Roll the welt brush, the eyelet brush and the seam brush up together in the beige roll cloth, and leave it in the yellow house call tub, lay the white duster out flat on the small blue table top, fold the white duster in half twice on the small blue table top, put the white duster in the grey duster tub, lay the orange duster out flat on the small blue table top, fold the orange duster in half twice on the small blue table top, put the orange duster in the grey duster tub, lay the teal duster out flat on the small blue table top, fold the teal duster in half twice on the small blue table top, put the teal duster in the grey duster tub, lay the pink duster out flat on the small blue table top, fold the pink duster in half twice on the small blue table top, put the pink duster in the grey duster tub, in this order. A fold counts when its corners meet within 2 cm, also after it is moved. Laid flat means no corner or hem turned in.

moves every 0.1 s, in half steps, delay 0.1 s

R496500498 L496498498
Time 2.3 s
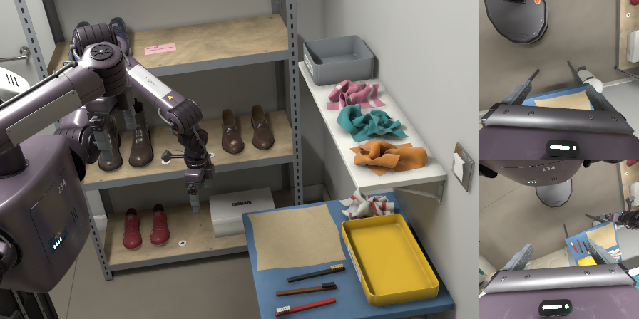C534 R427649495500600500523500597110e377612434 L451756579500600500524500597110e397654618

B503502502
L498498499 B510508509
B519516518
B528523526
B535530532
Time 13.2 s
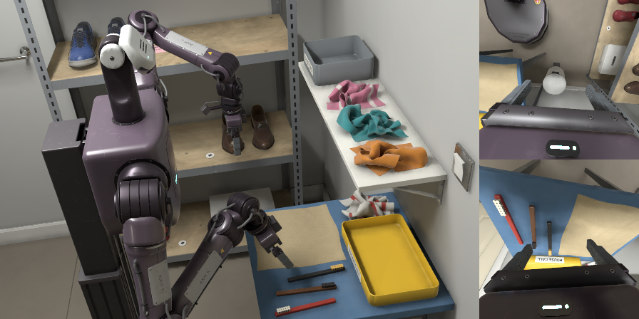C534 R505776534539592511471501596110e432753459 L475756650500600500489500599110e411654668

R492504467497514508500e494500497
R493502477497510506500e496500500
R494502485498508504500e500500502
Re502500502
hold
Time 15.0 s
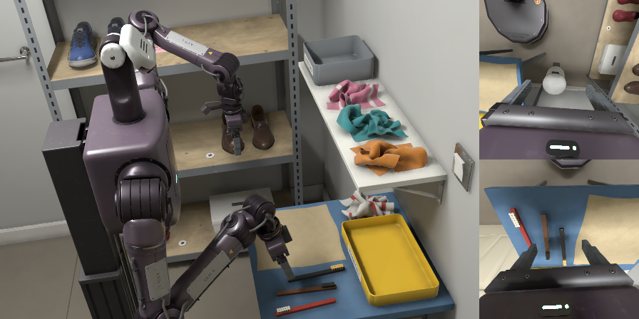C534 R508780529528596504482502598083e429756470 L475756650500600500489500599110e411654668

R555534515498500520500e538514589
R550530516498500518500e534510585
R521512509e510504548
Re495500524
hold
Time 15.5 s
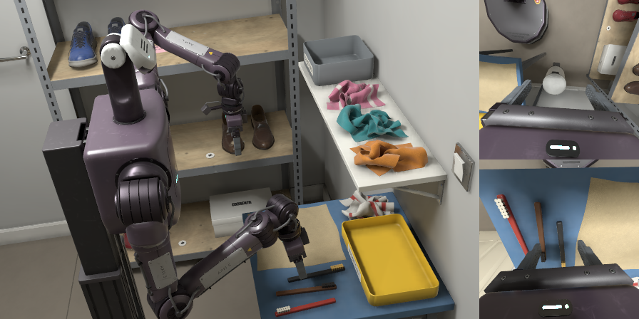C534 R517786532517599502481501598073e434758486 L475757650499600500489500599110e411654668

R502502498500500502483e505500527
R537522508498500514500
R564538518497500524463
R562536519497498522500e578482560
R543526513500498516500e557482543
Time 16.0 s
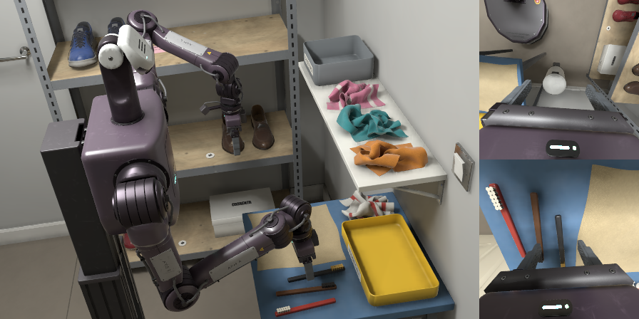C534 R526791535505600500481501598070e446756499 L475756650500600500489500599110e411654668

R518510504501500508500e532488520
R502500498e511496505
hold
hold
hold
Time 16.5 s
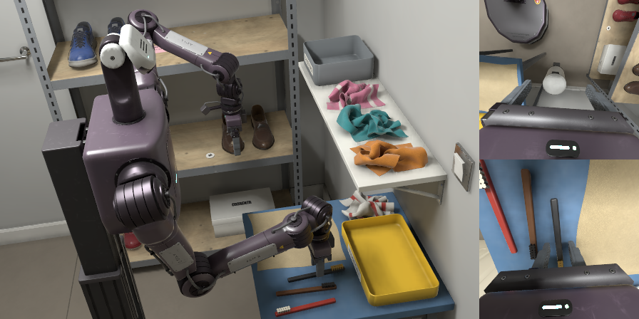C534 R530794536500600501481499598036e449754501 L475756649500600500489500599110e411654668

hold
hold
hold
R496500496500500500495
R498504496
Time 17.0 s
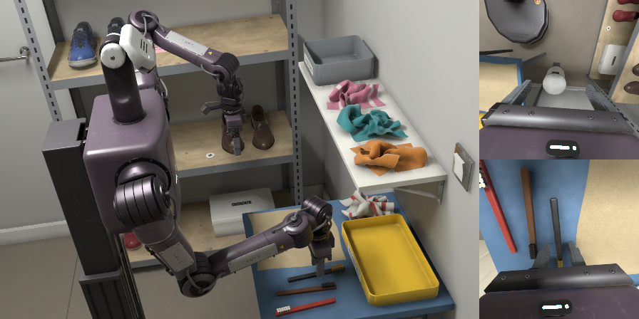C534 R530794536500600501481499598036e449754501 L475756650500600500489500599110e411654668

R498508498
R498510498
R498510496
R498510496498500498500
R498510498
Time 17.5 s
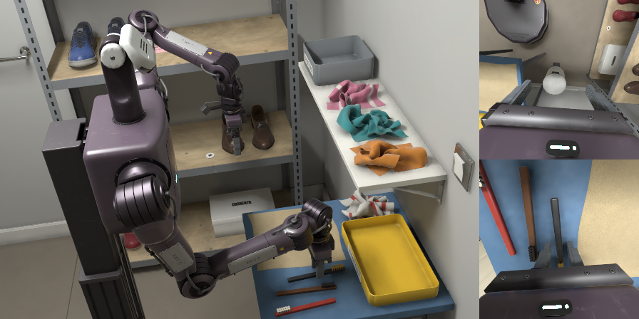C534 R530796535500600500481500598031e449755500 L475756650500600500489500599110e411654668

R498510498
R498510498
R498508498
R498506498
R498506498
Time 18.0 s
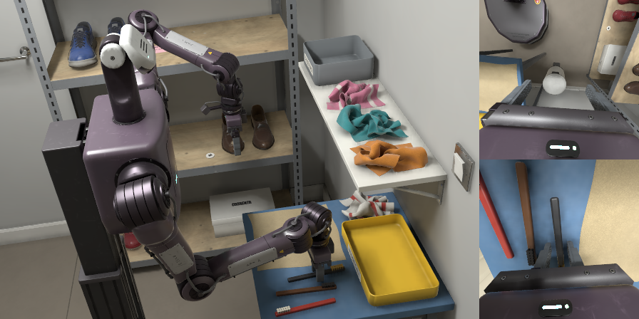C534 R530799535500600500481501598031e449755499 L475756650500600500489500599110e411654668

R498500498
hold
hold
hold
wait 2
R498498500500500500496
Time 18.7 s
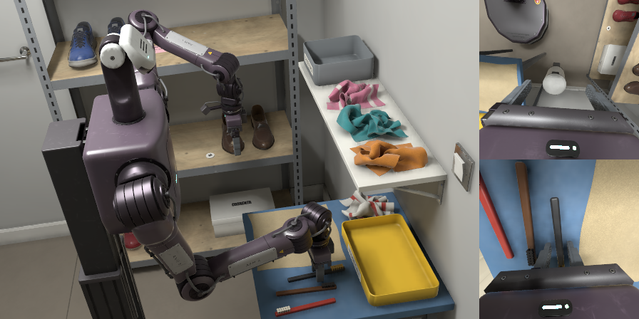C534 R530799535500600500481500598031e449755499 L475756650500600500489500599110e411654668

hold
R500496500
hold
hold
R498500498502502500496
hold
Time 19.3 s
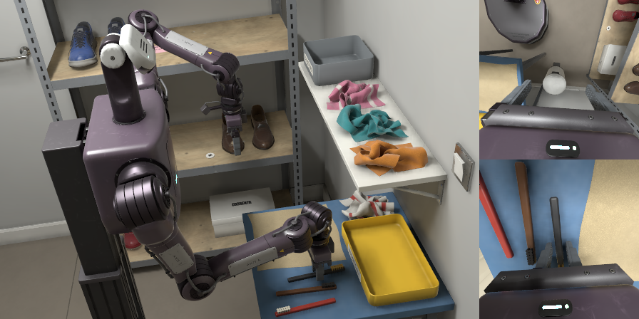C534 R530799536500600500481500598023e449755499 L475756650500600500489500599110e411654668

R498498498500500500496
hold
R498498500500500500496
hold
R498500498500500500496
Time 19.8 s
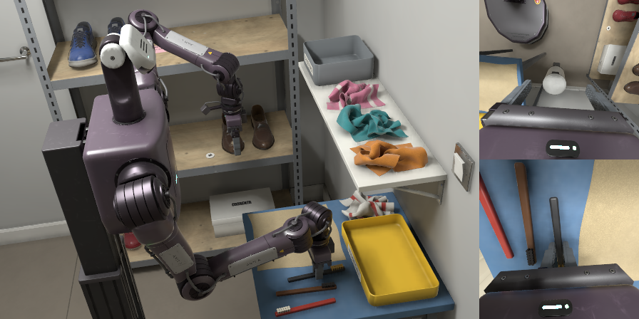C534 R530799536500600500481500598015e449755499 L475756650500600500489500599110e411654668

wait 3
R498500498500500500497
R498500498500500500497
R498500498500500500497
R498500498500500500497
R498500498500500500497
R498496498500502500497
R496484500500512500497
R496472502502522500497
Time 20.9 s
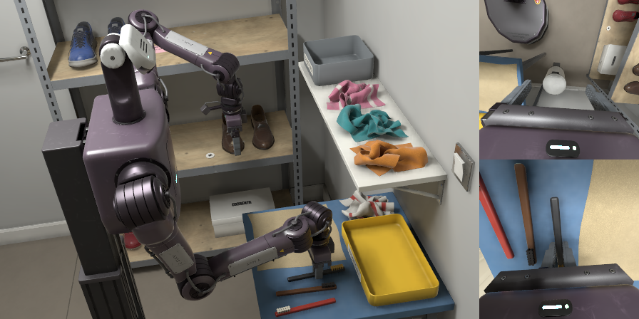C534 R530797536500600500485500599013e449755499 L475756650500600500489500599110e411654668

R494474503502528500497
R491482505500532500497
R491490505500534500497
R493494505500536500497
R493494505500536500497
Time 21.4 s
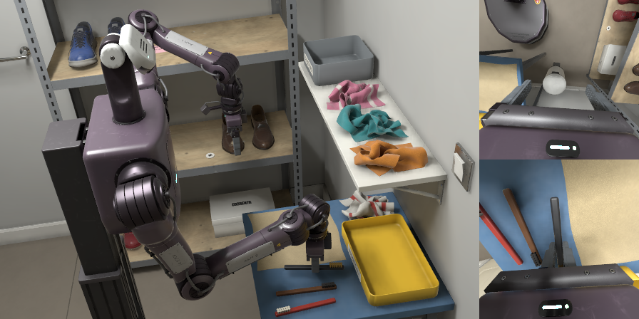C534 R528793538500600500516500599013e449755499 L475756650500600500489500599110e411654668

R493494505500534500497
R491494507500534500497
R491496507500536500497
R491496507500536500497
R493496507500534500506
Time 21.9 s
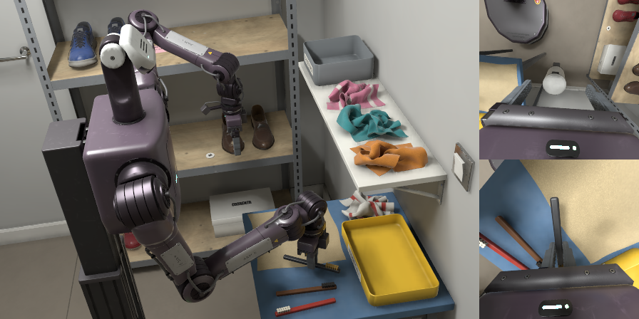C534 R527792540500600500549500587013e449755498 L475756650500600500489500599110e411654668

R493496507500534498500
R491496507500536500500
R491496507502536500500
R493496507502534500500
R491496507500534500500
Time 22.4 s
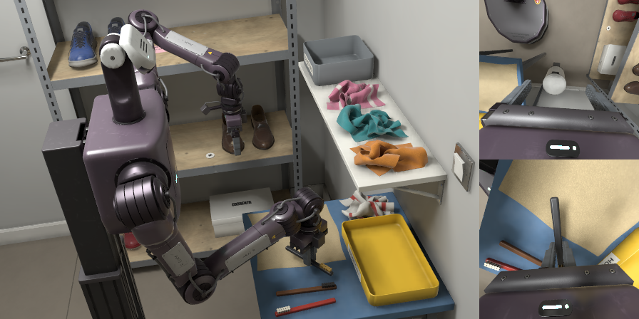C534 R525791542500600501575500566013e449755497 L475756650500600500489500599110e411654668

R491496507500536500500
R491498507500536500500
R491498507500534500500
R493498509500534500500
R493496507500534500500
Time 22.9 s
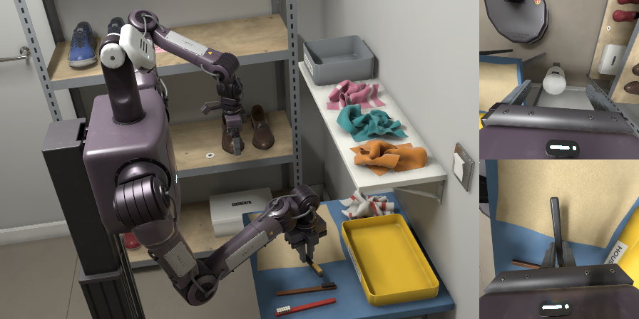C534 R523791545500600500593500537013e450755495 L475756650500600500489500599110e411654668

R493496507500530500500
R493498505500526498500
R493498505500522500500
R494498503502518500500
R496498502502512500500
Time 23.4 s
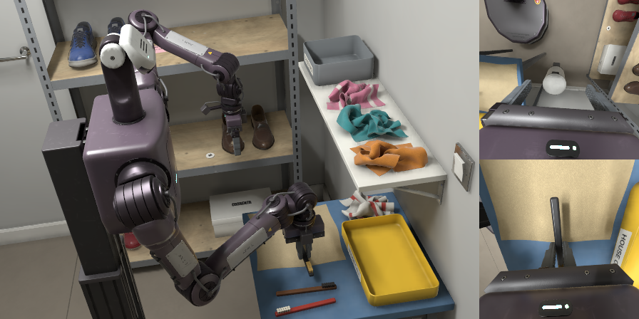C534 R522790547500600500599500514013e451755495 L475756650500600500489500599110e411654668

R498498500500508500500
R498498500
hold
hold
B500503500
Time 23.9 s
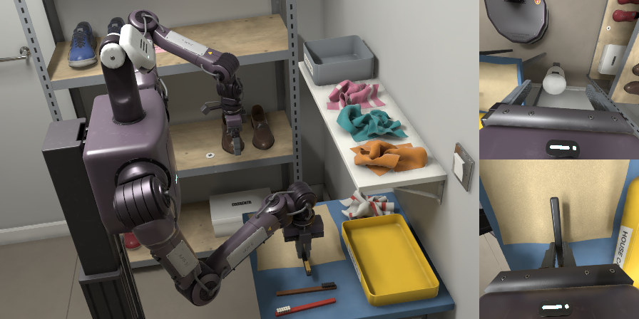C534 R521790547500600500599500510013e452755495 L475756650500600500489500599110e411654668

B500513500
B500526500
B500537500
B500544500
B500547500
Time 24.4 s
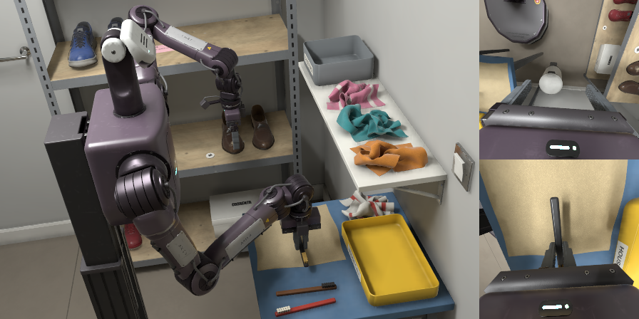C534 R520790562500600500599500510013e450755510 L473756664500600500489500599110e409654683

B500544500
B500537500
B500526500
B500513500
hold
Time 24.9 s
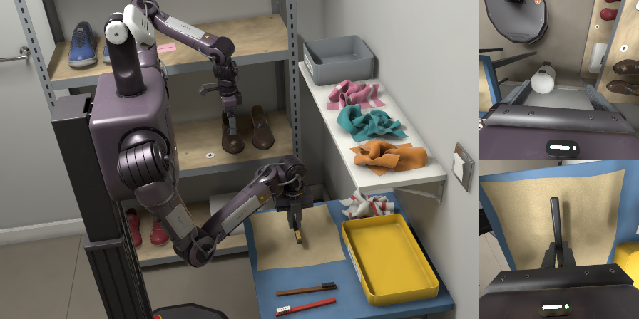C534 R518790581500600500599500510013e448755527 L471757683500600500489500599110e408654701

hold
hold
hold
hold
hold
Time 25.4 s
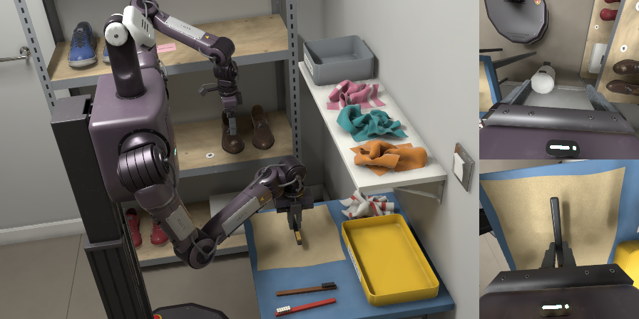C534 R518790580500600500599500510013e448755527 L471756682500600500489500599110e407654700

hold
hold
hold
R498500500
R492512513
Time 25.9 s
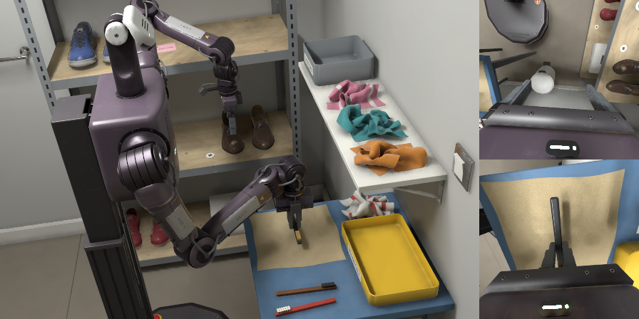C534 R518791580500600500599500510013e448755527 L471756682500600500489500599110e407654700

R487522523
R487526521500502498500
R490526515
R493520505
R498512502
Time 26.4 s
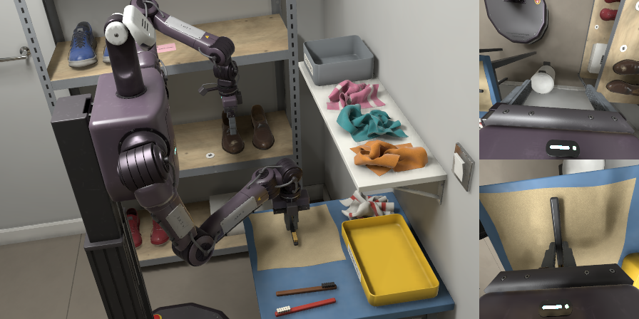C534 R515797585500600500600500509013e446755529 L471756682500600500489500599110e407654700

hold
R498500498
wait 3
R500498498500500500511
R500498500500498502500
hold
